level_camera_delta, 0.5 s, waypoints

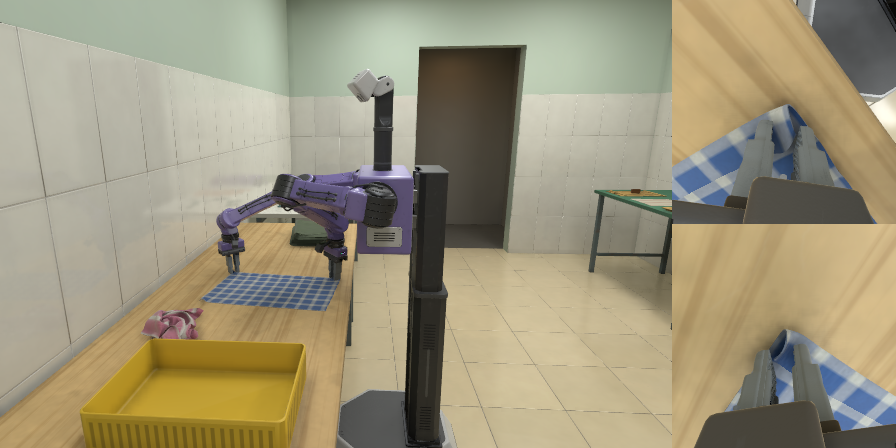R -419 595 1653, 3 100 2, 82 -4 57, 17. L -8 595 1577, -3 100 4, 58 5 -82, 20. Base. Camera 616, 0 24 97, 100 1 0

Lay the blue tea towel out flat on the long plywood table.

R496500497500500500486 L502500497500500500487 B500500500
